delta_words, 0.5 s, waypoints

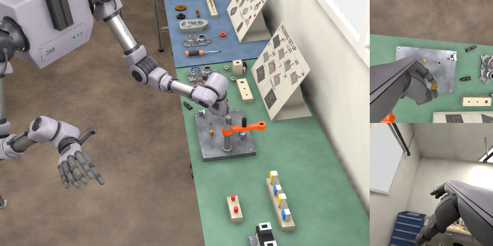R -305 868 774, 60 44 -67, -7 -80 -59, 96, tips 15 -12 123, 26 105 124, 5 106 125, -16 106 122, -40 102 103. L 86 1160 1427, 49 53 69, 47 -83 30, 3, tips 15 -33 124, 21 -57 126, 5 -45 63, -12 -43 56, -28 -40 51. Base. Camera 1333, -5 66 75, 100 7 0

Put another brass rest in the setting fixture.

R right 0 tipaway 0 L left 31 down 46 away 24 tipaway 13 cw 30 tipleft 21 close 3t504483494i499518493m500500500r500500500l500500500
